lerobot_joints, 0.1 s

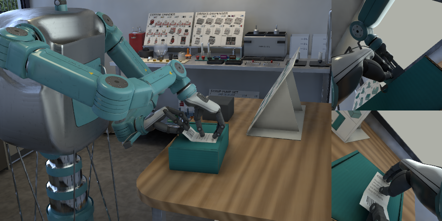R joints 74 7 -85 90 30 -85 81, 522 40 91, 2 1 -100, 100 2 2, 25, tips 13 27 125, 21 67 125, 4 66 125. L joints 42 19 -100 103 108 98 -81, 445 37 103, 93 3 -38, -38 -1 -93, 0, tips 15 -37 125, 22 -50 126, 5 -51 124. Torso joints 301. Base. Camera 759 -1071 539, -31 90 -31, 95 31 -5
{"right_j1.pos": 74.4, "right_j2.pos": 7.3, "right_j3.pos": -84.6, "right_j4.pos": 89.8, "right_j5.pos": 29.5, "right_j6.pos": -84.7, "right_j7.pos": 81.2, "right_grip.pos": 26, "right_thumb_x.pos": 13.0, "right_thumb_y.pos": 26.9, "right_thumb_z.pos": 124.6, "right_index_x.pos": 20.9, "right_index_y.pos": 66.7, "right_index_z.pos": 125.3, "right_middle_x.pos": 4.2, "right_middle_y.pos": 66.4, "right_middle_z.pos": 125.1, "left_j1.pos": 42.3, "left_j2.pos": 19.4, "left_j3.pos": -99.6, "left_j4.pos": 102.6, "left_j5.pos": 108.3, "left_j6.pos": 98.3, "left_j7.pos": -81.0, "left_grip.pos": 0, "left_thumb_x.pos": 15.4, "left_thumb_y.pos": -37.3, "left_thumb_z.pos": 125.1, "left_index_x.pos": 21.8, "left_index_y.pos": -50.5, "left_index_z.pos": 125.7, "left_middle_x.pos": 4.6, "left_middle_y.pos": -51.0, "left_middle_z.pos": 124.5, "t1.pos": 301.4, "forward.pos": 0.0, "left.pos": 0.0, "turn_left.pos": 0.0}

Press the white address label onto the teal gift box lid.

{"right_j1.pos": 73.2, "right_j2.pos": 7.3, "right_j3.pos": -86.2, "right_j4.pos": 88.8, "right_j5.pos": 27.5, "right_j6.pos": -83.5, "right_j7.pos": 82.1, "right_grip.pos": 25, "right_thumb_x.pos": 18.0, "right_thumb_y.pos": 27.7, "right_thumb_z.pos": 125.4, "right_index_x.pos": 21.2, "right_index_y.pos": 67.5, "right_index_z.pos": 125.3, "right_middle_x.pos": 4.2, "right_middle_y.pos": 66.4, "right_middle_z.pos": 125.1, "left_j1.pos": 42.4, "left_j2.pos": 19.7, "left_j3.pos": -99.5, "left_j4.pos": 103.8, "left_j5.pos": 108.2, "left_j6.pos": 98.4, "left_j7.pos": -81.9, "left_grip.pos": 0, "left_thumb_x.pos": 15.5, "left_thumb_y.pos": -36.3, "left_thumb_z.pos": 124.5, "left_index_x.pos": 21.8, "left_index_y.pos": -52.2, "left_index_z.pos": 125.6, "left_middle_x.pos": 4.6, "left_middle_y.pos": -53.0, "left_middle_z.pos": 124.3, "t1.pos": 300.4, "forward.pos": 0.1, "left.pos": 0.0, "turn_left.pos": 0.0}
